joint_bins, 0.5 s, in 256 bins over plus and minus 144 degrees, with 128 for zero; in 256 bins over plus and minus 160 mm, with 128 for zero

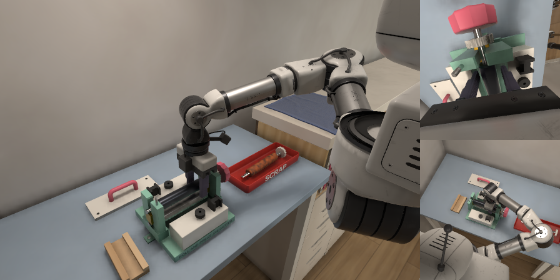R joints 60 105 -95 128 -81 76 157, 620 23 87, 0 0 -100, -100 1 0, 47. Torso joints 658. Base. Camera 182 360 555, 65 -57 -50, -66 -75 0

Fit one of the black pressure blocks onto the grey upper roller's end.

129 130 131 128 131 130 126 98 128 128 128 128
